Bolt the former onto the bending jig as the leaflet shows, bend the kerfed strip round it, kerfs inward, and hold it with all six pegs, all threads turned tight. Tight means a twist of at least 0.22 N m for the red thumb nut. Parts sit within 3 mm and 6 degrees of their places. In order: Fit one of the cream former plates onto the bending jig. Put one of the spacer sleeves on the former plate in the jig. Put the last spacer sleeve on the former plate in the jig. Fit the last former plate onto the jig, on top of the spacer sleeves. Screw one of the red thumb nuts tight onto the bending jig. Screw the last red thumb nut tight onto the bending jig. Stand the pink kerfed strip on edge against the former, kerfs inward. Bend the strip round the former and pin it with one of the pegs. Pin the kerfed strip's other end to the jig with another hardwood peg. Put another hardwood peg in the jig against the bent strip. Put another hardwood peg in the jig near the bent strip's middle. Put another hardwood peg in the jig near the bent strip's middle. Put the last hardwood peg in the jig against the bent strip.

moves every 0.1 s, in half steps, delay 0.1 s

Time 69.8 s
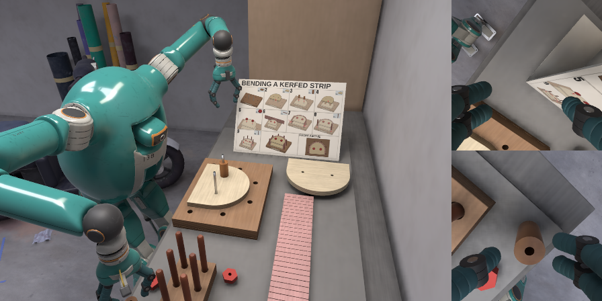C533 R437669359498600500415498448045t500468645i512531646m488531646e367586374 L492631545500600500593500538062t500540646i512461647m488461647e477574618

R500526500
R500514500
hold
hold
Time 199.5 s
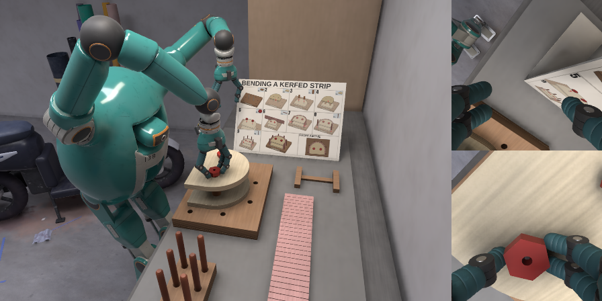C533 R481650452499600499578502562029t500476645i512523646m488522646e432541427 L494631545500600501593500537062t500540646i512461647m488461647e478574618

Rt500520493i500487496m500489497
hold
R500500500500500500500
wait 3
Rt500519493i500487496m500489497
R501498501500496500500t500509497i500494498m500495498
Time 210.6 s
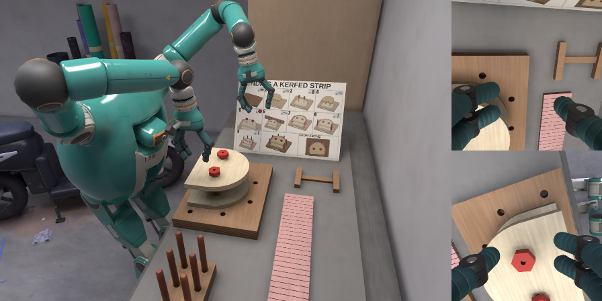C533 R471627441505600499412505547048t500467646i512532647m488532647e412553392 L518619501515598491594483471048t500533646i512468647m488468647e494554580

L470510512512518519500
L484504507507508510500
hold
L501500501500500500500
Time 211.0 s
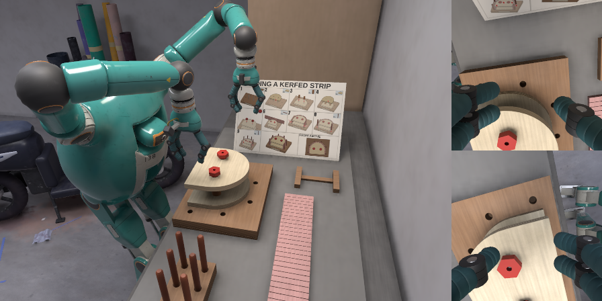C533 R468627441501600500410501544048t500467645i512532647m488532647e412554392 L511621504500600500590500456048t500533646i512468647m488468647e496556578

hold
L500500500
hold
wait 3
R499500499 B504498500
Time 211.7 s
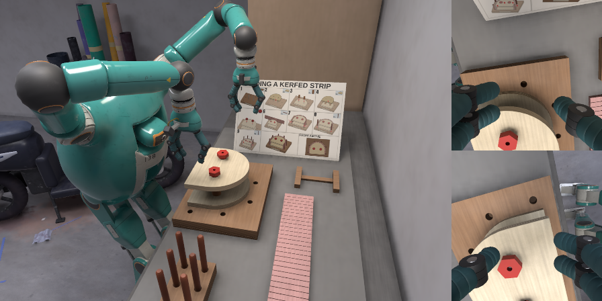C533 R469627441501600500410501544048t500467645i512532647m488532647e412554392 L511621505500600500590500456048t500533646i512468647m488468647e496556578

B515494500
L503502497 B530489500
R509506492500500503500 B542484499
B547482499
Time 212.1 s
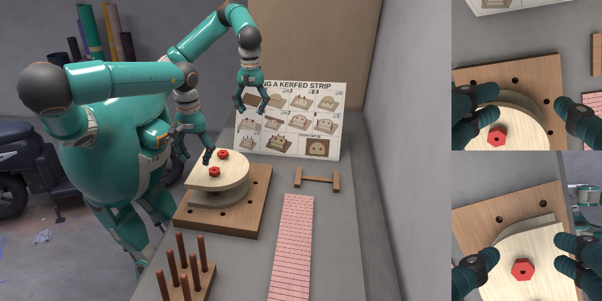C533 R474627435501600499410501544048t500467646i512532647m488532647e417554387 L517621499500600499590500456048t500533646i512468647m488468647e501556573

B544483499
B535486500
B520492500
hold
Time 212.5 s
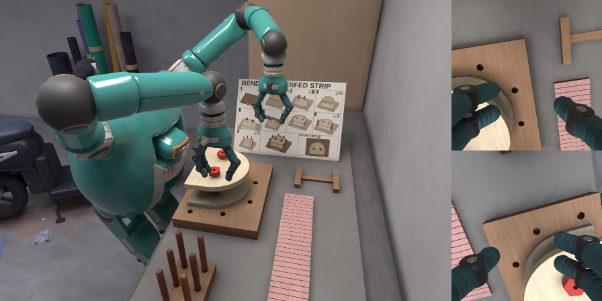C533 R489628420500600500410500544048t500467646i512532647m488532647e431554373 L531622483499600500590501456048t500533646i512468647m488468647e515556558

hold
hold
R500500500
hold
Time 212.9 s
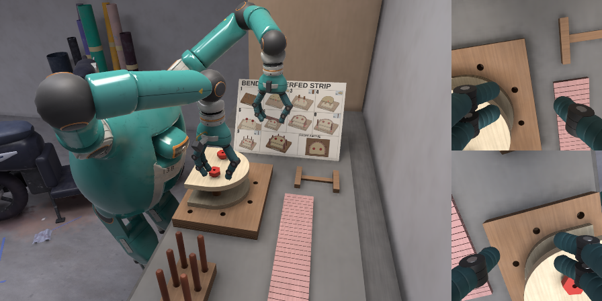C533 R488627421500600499410501544048t500467645i512532647m488532647e432554372 L530621484500600500590500456048t500533646i512468647m488468647e516556557

hold
hold
hold
hold
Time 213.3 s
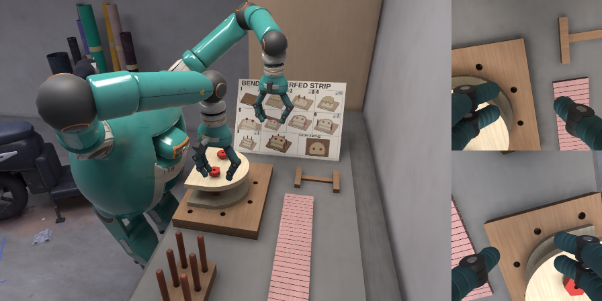C533 R488627420500600499410500544048t500467646i512532647m488532647e432554372 L531622484500600500590500456048t500533646i512468647m488468647e516556557

hold
L506516489500498500500t500507500i500493500m500493500
L515534478500496500500t500516500i500484500m500484500
L521550467500494500500t500523500i500477500m500477500
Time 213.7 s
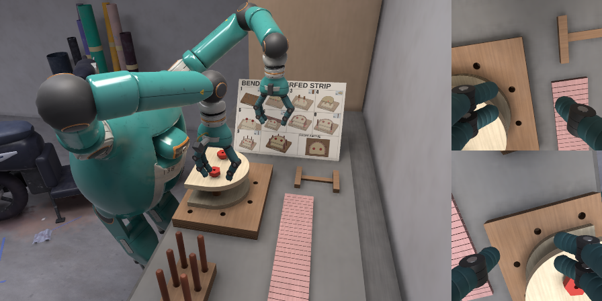C533 R488627420500600499410500544048t500467645i512532647m488532647e432554372 L532624482500600500590500457055t500537646i512465647m488465647e517557556

L525560457500492500500t500524500i500476500m500475500
L528570451500490500500e524522441
L531576449500490500500t500509499m500491499e522522433
L533576447500490500500
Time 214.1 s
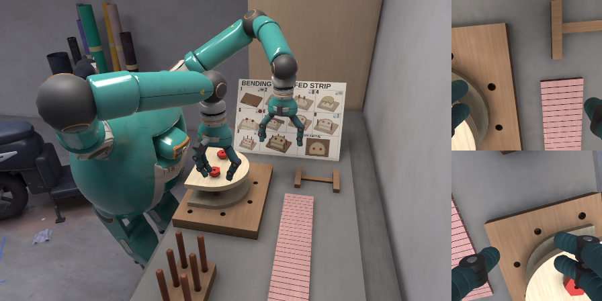C533 R488627420500600499410500544048t500467646i512532647m488532647e432554372 L537638473499600500593501463106t500562646i512439647m488439647e522561546

L533576447499490499500
L531578449499490499500i500499500
L531576449499490499500
L530568453499492499500e510542438
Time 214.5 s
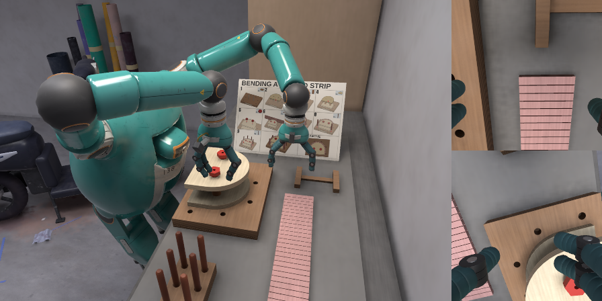C533 R488627420500600499410500544048t500467646i512532647m488532647e432554372 L545655461499600500595501470110t500564645i512438647m488437647e527570531

L525558460501492499500
L518542469
L512530481499496499500
L506516489
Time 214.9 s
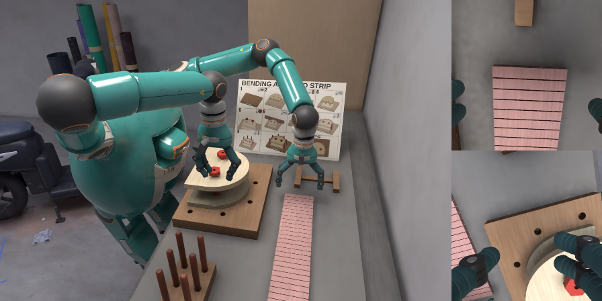C533 R488627420500600499410500544048t500467646i512532647m488532647e432554372 L550667453499600501597501475110t500565645i512437647m488437647e529579519

hold
L500500500
hold
L500502500
L496516490
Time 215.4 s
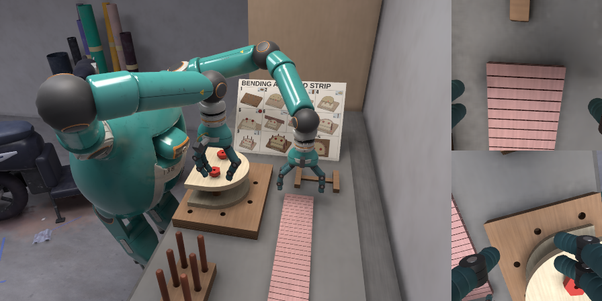C533 R488627420500600499410500544048t500467646i512532647m488532647e432554372 L550668452500600500597500475110t500565645i512437647m488437647e529581518

L493532481
L494544479
L493548481e499528473
L495544489e499522479
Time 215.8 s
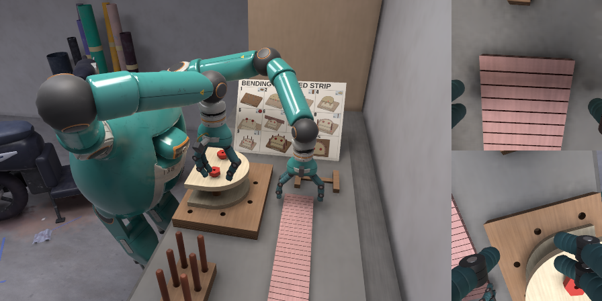C533 R488627420500600499410500544048t500467646i512532647m488532647e432554372 L549676448499600501597501475110t500565645i512437647m488437647e530585514

L499530496
L500516500
hold
hold
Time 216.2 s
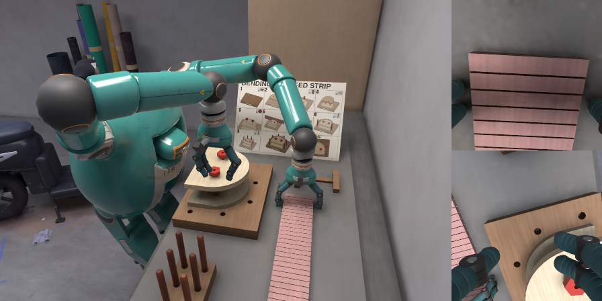C533 R488627420500600499410500544048t500467646i512532647m488532647e432554372 L548681447499600500597501475111t500565645i512437647m488437647e530589511

hold
Lt500491500i500508500m500508500
Lt500487500i500512500m500512500
Li500512500m500512500
Lt500493500i500512500m500512500
Lt500503501i500502500m500503500
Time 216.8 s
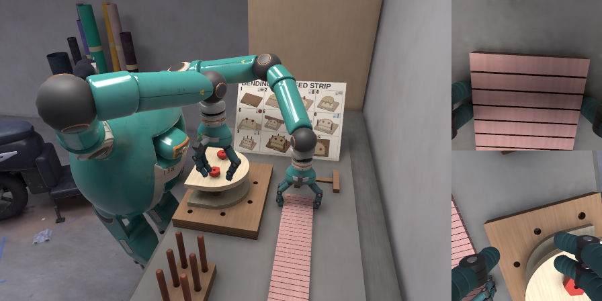C533 R488627420500600499410500544048t500467646i512532647m488532647e432554372 L548681447499600500597501475092t500555645i512445646m488446646e530589511

Lt500493502i500508501m500509501
Lt500481501i500515501m500515501
Lt500477500i500517500m500517500
Lt500475499i500520499m500522499
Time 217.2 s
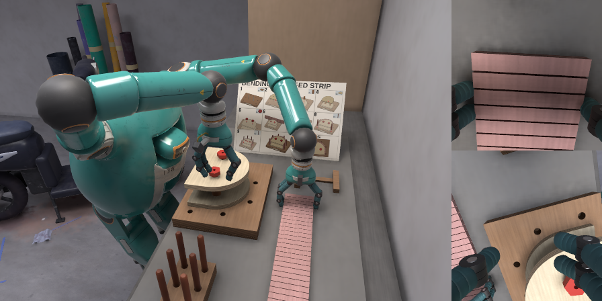C533 R488627420500600499410500544048t500467646i512532647m488532647e432554372 L548681447499600500597501475089t500555646i512448647m488448647e530589511

Lt500474498i500521499
hold
Lm500522499
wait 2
L500500500499502493500
L499496501499502487500
L499496501499500484500
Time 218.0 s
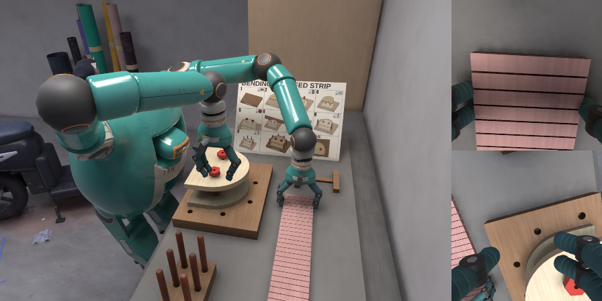C533 R488627420500600499410500544048t500467646i512532647m488532647e432554372 L548681447501600500597499475088t500554646i512449646m488449646e529588511

L499494501498500483500
L497494503496502482500
L497494503496500482500
L497494503499500482500
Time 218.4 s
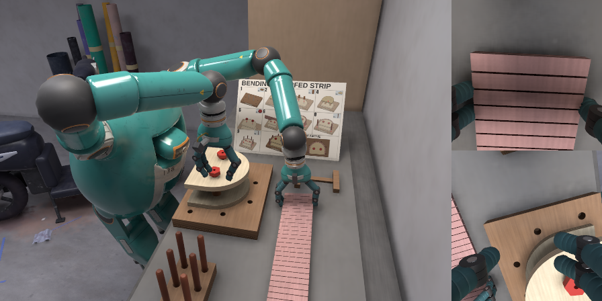C533 R488627420500600499410500544048t500467646i512532647m488532647e432554372 L548679447512599498596488475088t500554646i512449646m488449646e528583512

L496494501499502482500e485470487
L496494501496502482500
L496494501496502482500
L494494500498502483500
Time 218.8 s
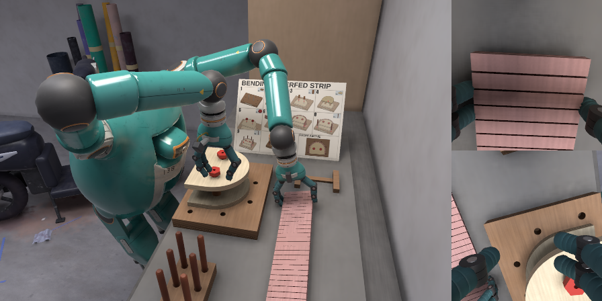C533 R488627420500600499410500544048t500467646i512532647m488532647e432553372 L547677448525597496593474475088t500554646i512449646m488449646e526577510

L494492500498500483500
L496492501498500483500
L496492501498502483500
L493492501498502483500e495492494
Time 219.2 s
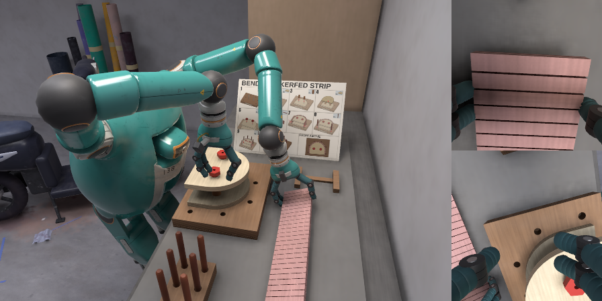C533 R488627420500600499410500544048t500467645i512532647m488532647e432553372 L546676448537593494590463476088t500554646i512449646m488449646e523572508

L492492500498502483500e497496497
L493492501498502483500e496498493
L494490500496502482500e492494488
L493494501496502484500e492494488
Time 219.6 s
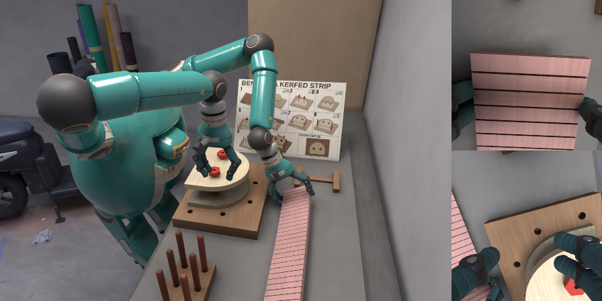C533 R488627420500600499410500544048t500467645i512532647m488532647e432554372 L545674448549587492584451476088t500554646i512449646m488449646e522571507

L493492501496502484500
L493492501498502483500
L493490501498502483500
L493486501496502484500
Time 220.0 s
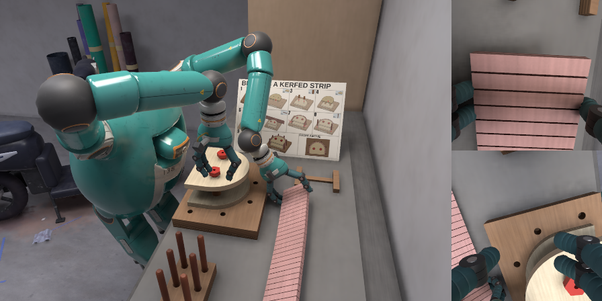C533 R488627420500600499410500544048t500467646i512532647m488532647e432554372 L544672448559580489577440477088t500554646i512449646m488449646e520570504

L493484501498502483500
L493478501498502483500
L493474501498502483500
L493472501498500483500
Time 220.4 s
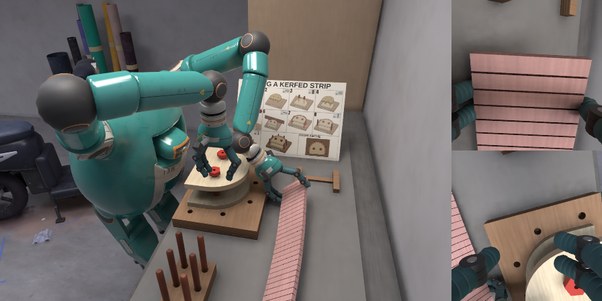C533 R488627420500600499410500544048t500467646i512532647m488532647e432554372 L543668448568572486568430477088t500554646i512449646m488449646e518568501

L493470498498500483500e478482480
L493470498499500484500e478482480
L492470500500500483500
L492472500500500483500
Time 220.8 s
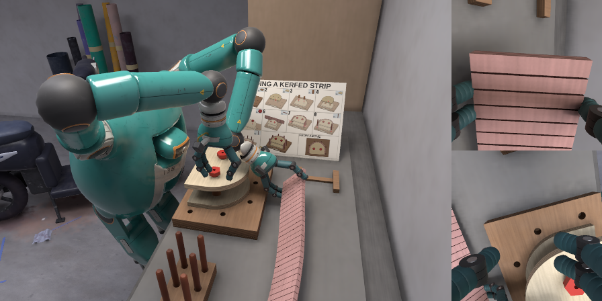C533 R488627420500600499410500544048t500467646i512532647m488532647e432554372 L542662448577562486559422477088t500554646i512449646m488449646e514565498

L492474500499502484500
L493476498499502484500
L492478500498502483500
L492478500498502483500
